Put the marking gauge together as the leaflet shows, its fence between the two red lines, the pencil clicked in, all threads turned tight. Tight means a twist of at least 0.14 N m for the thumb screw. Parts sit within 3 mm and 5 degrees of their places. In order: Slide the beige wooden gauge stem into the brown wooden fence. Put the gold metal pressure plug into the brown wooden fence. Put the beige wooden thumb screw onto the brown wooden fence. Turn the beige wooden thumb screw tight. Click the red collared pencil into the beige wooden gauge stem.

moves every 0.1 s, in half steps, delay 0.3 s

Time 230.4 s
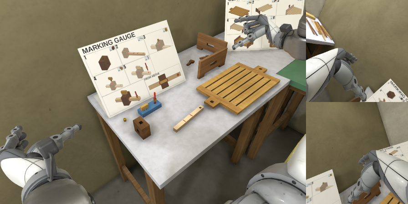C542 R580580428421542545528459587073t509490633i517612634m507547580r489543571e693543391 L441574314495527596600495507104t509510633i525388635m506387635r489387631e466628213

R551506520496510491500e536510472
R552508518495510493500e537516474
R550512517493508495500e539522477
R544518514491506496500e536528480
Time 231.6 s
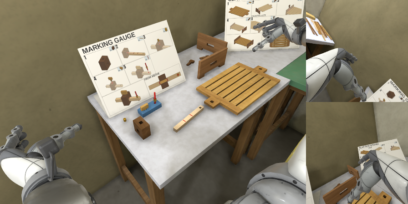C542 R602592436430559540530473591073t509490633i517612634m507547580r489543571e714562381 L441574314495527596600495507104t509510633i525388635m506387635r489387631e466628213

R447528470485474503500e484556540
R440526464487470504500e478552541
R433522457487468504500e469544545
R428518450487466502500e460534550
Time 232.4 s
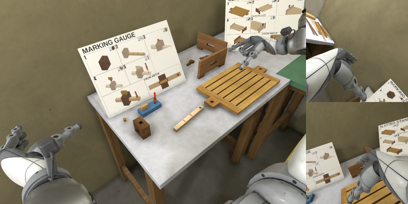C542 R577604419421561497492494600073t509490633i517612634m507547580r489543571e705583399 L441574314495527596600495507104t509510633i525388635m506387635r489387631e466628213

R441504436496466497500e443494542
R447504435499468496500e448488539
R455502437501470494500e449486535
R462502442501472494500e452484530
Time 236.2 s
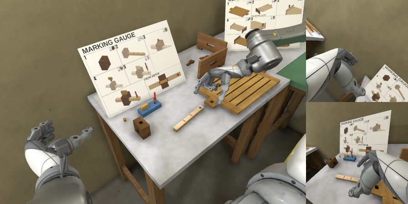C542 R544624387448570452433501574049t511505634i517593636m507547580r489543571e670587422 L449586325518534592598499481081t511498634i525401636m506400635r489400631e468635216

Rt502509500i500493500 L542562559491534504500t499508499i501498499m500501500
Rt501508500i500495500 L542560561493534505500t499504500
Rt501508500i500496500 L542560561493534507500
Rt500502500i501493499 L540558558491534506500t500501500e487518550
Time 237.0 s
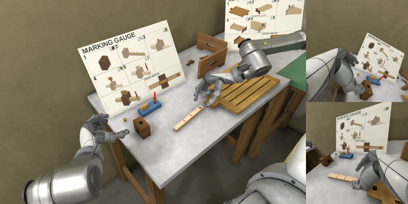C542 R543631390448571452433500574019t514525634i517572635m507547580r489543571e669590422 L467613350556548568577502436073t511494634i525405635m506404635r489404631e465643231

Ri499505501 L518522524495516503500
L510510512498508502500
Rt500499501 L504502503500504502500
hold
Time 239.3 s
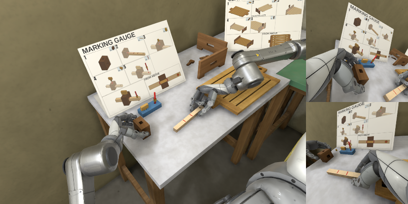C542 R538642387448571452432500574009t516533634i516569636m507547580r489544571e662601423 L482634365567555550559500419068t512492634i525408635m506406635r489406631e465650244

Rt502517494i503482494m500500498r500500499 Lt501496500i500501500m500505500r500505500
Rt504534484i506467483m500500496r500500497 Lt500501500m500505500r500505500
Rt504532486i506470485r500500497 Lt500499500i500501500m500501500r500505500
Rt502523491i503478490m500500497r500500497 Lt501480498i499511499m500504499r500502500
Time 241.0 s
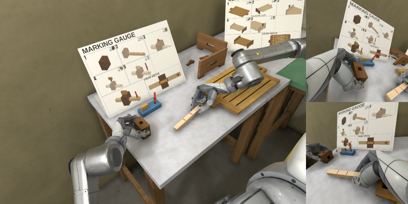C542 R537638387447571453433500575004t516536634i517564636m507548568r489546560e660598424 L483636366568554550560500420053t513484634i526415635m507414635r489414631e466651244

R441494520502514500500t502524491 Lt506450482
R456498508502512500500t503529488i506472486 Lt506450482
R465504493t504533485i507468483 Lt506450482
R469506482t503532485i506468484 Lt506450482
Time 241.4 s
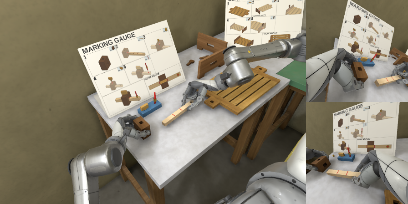C542 R525636392444571457440501580004t516536634i517564635m507548568r489546560e648601426 L483636366568554550560500420053t513484634i526415635m507414635r489414631e466651244

R477504483t502528489i505473488m500500499 Lt506450482
R486502487t502521492i504479491r500501500 Lt506450482
Rt501521492 Lt506450482
Rt502521492 Lt506450482
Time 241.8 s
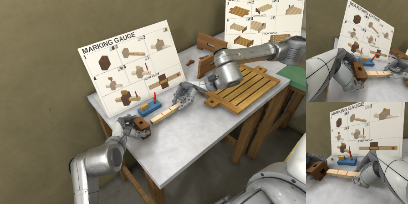C542 R517638391442571460443500582003t516537634i517564635m507548568r489546560e639604426 L483636366568554550560500420053t513484634i526415635m507414635r489414631e466651244

Rt502521492 Lt506450482
Rt502521492 Lt506450482
R500498498498502500500t502521492m500500501 Lt506450482
R495498493494504501500t502521492r500499500 Lt506450482
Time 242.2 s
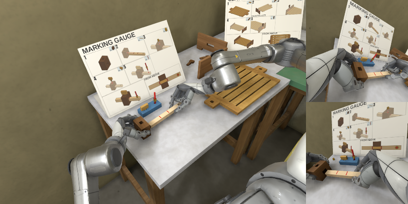C542 R515638390442571460443500582004t516536634i519564635m507548567r489547560e638605426 L483636366568554550560500420053t513484634i526415635m507414635r489414631e466651244

R490500490490506500500t502521492 Lt506450482
R486500487492506499500t502522492 Lt506450482
R483498483496502499500t502522492 Lt506450482
R475498479t503522492 Lt506450482
R468498476t503522492 Lt506450482
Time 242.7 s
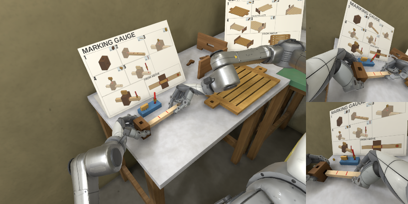C542 R514638388441569459446504584004t516536634i519564635m507548568r489546560e635607426 L483636366568554550560500420053t513484634i526415635m507414635r489414631e466651244

R461498470t503522492 Lt506450482m499517496
R454498463t503522492 Lt506450482
R452500461t503522492 Lt506450482
R454498463t503524491i502476490 Lt506450482
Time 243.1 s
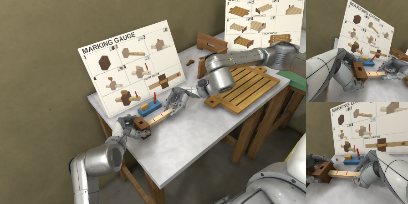C542 R506638383441569458446505584004t516536634i519564635m507548568r489546560e625609425 L483636366568554550560500420053t513484634i526415635m507414635r489414631e466651244

R463498471t503521492i502478491 Lt506450482
R473498479t503522492 Lt506450482r500508499
R486498487t504522492i504479491 L502504500t506450482
Rt504527490i505474489 Lt506450482
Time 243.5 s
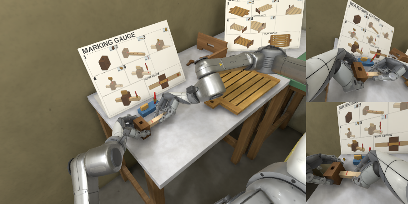C542 R497638376441569458446505584004t516536634i518564635m507548568r489546560e612610422 L483636366568554550560500420053t513484634i526415635m507414635r489414631e466651244

Rt505531487i506470485 Lt506450482i496531492
Rt504524491i504476490m500500499r500501500 Lt506450482
Rt503518494i503482493 Lt506450482
R502500500t501506498i501494498m500501500r499500500 Lt506450482
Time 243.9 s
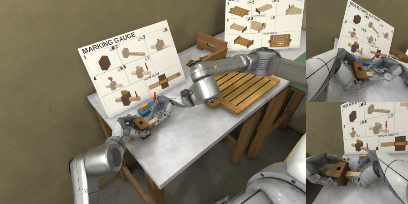C542 R494638374441569458446505584004t516536634i517564635m507548568r489546560e610611421 L483636366568554550559500420053t513484634i526415635m507414635r489414631e466651244

Rt500499500i500501500m500500501r500499500 Lt506450482
Lt506450482
R502500498 Lt506450482
Rt500500499i500501500 Lt506450482
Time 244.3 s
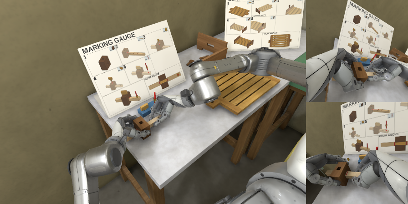C542 R494638374441569458446505584006t516535634i517565635m507549568r489547560e610611421 L483636366568554550559500419053t513484634i525415635m507414635r489414631e466651244

R504498501t500498500i500503500 Lt506450482
R507486503t499495500i499505500m500500502r500499503 Lt506450482
R511472508m500497505r500498506 Lt506450482
R508462512m500500506r500497507 Lt506450482
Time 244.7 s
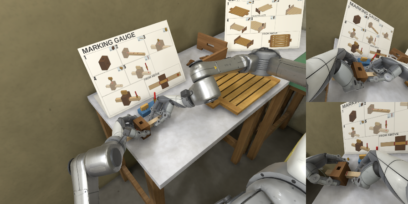C542 R494638374441569458446505584008t516534634i517568635m507549568r489546560e610611421 L483636366568554550559500420053t513484634i525415635m507414635r489414631e466651244

R499458514502498498500m500500504r500499506 Lt506450482
R479456516505496497500m500500502r500500505 Lt506450482
R458456519507492495500m499500502 Lt506450482
R439458521507490493500m499500502r500500502 Lt506450482
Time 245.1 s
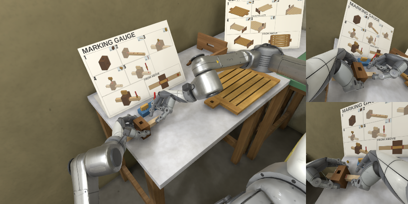C542 R495631376441569458446505584014t515529634i516572636m507547574r489543567e611605423 L483636366568554550559500420053t513484634i525415635m507414635r489414631e466651244

R426464525509490494500m500500502 Lt506450482
R426484527509490496500m500500502 Lt506450482m499517496
R432510526509492496500m500500502 Lt506450482
R445538522509494496500m500500502 Lt506450482
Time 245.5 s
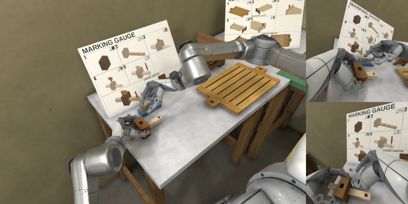C542 R483623381448575459441503580014t515529634i516572636m507547576r489544571e601595421 L483636366568554550559500420053t513484634i525415635m507414635r489414631e466651244

R459552515507496497500m500500502 Lt506450482
R476546510504496499500m500500502 Lt506450482
R487532506m500501502 Lt506450482
R495516503 Lt506450482
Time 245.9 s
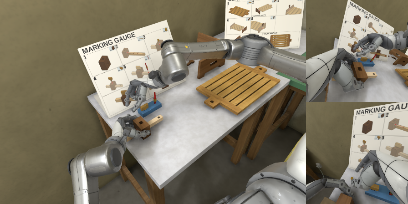C542 R470629385453579460436501577014t515529634i516572636m507546578r489544571e592596417 L483636366568554550559500420053t513484634i525415635m506414635r489414631e466651244

Lt505450482
R502500498502500500500 Lt505450482
Lt505450482
R502500498 Lt505450482
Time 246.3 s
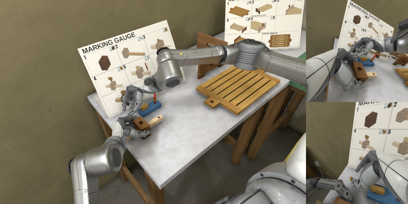C542 R468634386454579460435500576014t515529634i516572636m507547580r489544571e591598416 L483636366568554550559500420053t513484634i525415635m506414635r489414631e466651244

R495512493 Lt505450482
R488526488500502502500i500498500 Lt505450482
R484532487t501504501i501494500 Lt505450482
R488528490 Lt505450482
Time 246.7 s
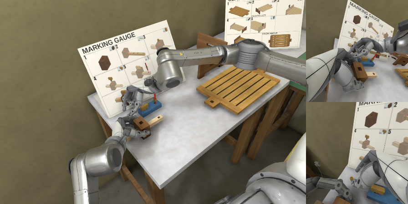C542 R468635386454580461435500576014t515529634i516572636m507547580r489544571e590598415 L483636366568554550559500420053t513484634i525415635m506414635r489414631e466651244

R493516493t501504500i501494500 Lt505450482
Rt501505500i500495500 Lt505450482
Rt501505500i500495500 Lt505450482
Rt501505500i501494500 Lt505450482
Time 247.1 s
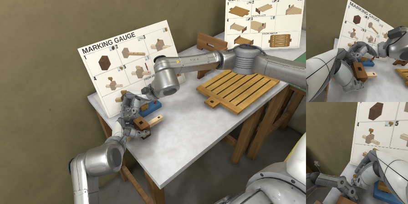C542 R465641383453579461436500577008t516533635i517566636m507547580r489544571e587602413 L483636366568554550559500420053t513484634i525415635m506414635r489414631e466651244

Rt501505500i501494500 Lt505450482
Rt500504499i500496499 Lt505450482
Rt501508497i501492496m500500498r500500498 Lt505450482i498530492
Rt501512496i502488495m500500496r500500497 Lt505450482
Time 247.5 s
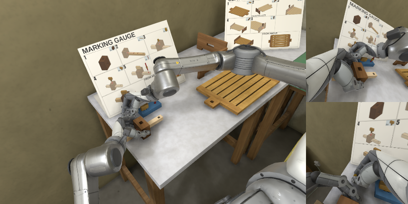C542 R465641383453579461436500577002t516537635i517562637m507547580r489544571e587602413 L483636366568554550559500420053t513484634i525415635m506414635r489414631e466651244

Rt501512496r500500497 Lt505450482
Rt501512496m500500497r500500497 Lt505450482
R502496498t501512496m500500497r500500497 Lt505450482
R502484498t501512497m500500497r500500497 Lt505450482
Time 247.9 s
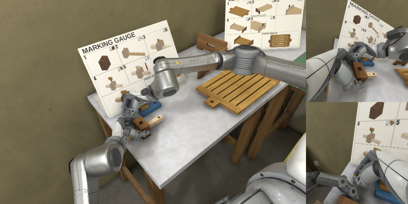C542 R465641383453579461436500577000t516538634i517561635m507548577r489544568e587602413 L483636366568554550559500420053t513484634i525415635m506414635r489414631e466651244

R504470501t501511497m500500497r500501497 Lt505450482
R515468505500496500500t501512497m500500497r500501497 Lt504450482
R531472510500492500500t501512496m500500497r500501497 Lt504450482
R553468512500486500500t501512496m500500497 Lt504450482
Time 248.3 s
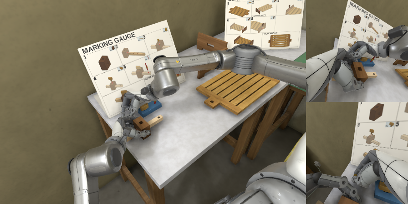C542 R465638383453579461436499577000t516538634i517561636m507548573r489544564e587600414 L483636366568554550559500420053t513484634i525415635m506414635r489414631e466651244

R568462507500480500500t501512496m500500497r500501498 Lt504450482
R570452487500474500500t501511497i502488496m500501497 Lt504450482
R562446463498470500500t501511497r500501499 Lt504450482
R539454442498470498500t501511497 Lt504450482
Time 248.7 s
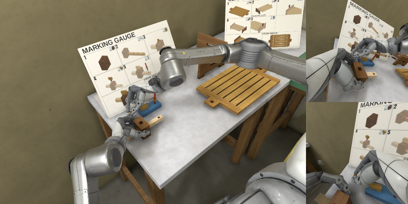C542 R477630385457579457428499569000t517538634i517561636m507548569r489545561e597597419 L483636366568554550559500420053t513484634i525415635m506414635r489414631e466651244

R519466430500472498500t501512496 Lt504450482
R502484435500478500500 Lt504450482
R495498450498484500500 Lt504450482
R495512471t501512497 Lt504450482
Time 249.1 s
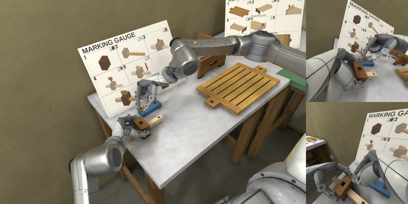C542 R484622374467580450416499555001t516538634i517561636m507549568r489546560e601593421 L483636366568554550559500420053t513484634i525415635m506414635r489414631e466651244

R499520486498496500500t501511497 Lt504450482
R501514494t501512497 Lt504450482
R502504498t501512496 Lt504450482
Lt504450482
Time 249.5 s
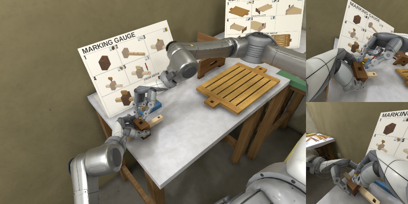C542 R483624367471580447412500548001t516538635i517561636m507549568r489546560e598594420 L483636366568554550559500420053t513484634i525415635m506414635r489414631e466651244

Lt504450482
Rt501511496 Lt504450482
R502502500t501511496 Lt504450482
R502504502t501511497 Lt504450482
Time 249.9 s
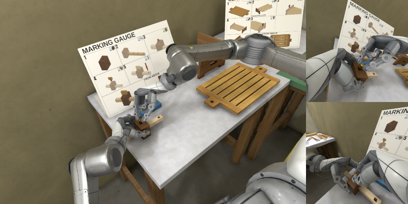C542 R483625367471579447412500548001t516538634i517561636m507549568r489546560e598595420 L483636366568554550559500420053t513484634i525415635m506414635r489414631e466651244

R502506502t501512497 Lt504450482
R502506500500500498500t501512497 Lt504450482
Rt501512496 Lt504450482
Lt504450482
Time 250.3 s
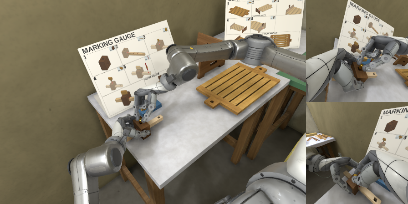C542 R483626367471579446412500548001t516538634i517561636m507549568r489546560e598596420 L483636366568554550559500420053t513484634i525415635m506414635r489414631e466651244

R502500498 Lt504450482
Lt504450482
Lt504450482
Lt504450482
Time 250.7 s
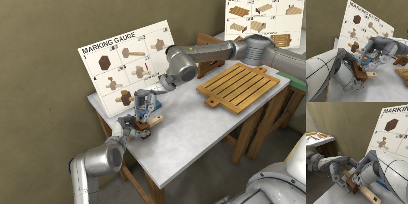C542 R483626367472580447412501548001t516538634i517561636m507549568r489546560e598596420 L483636366568554550559500420053t513484634i525415635m506414635r489414631e466651244

R502498500496500501500 Lt504450482
R500498500492500501500 Lt504450482
R500500502492500501500 Lt504450482
R502500500 Lt504450482
R502498498498500502500 Lt504450482
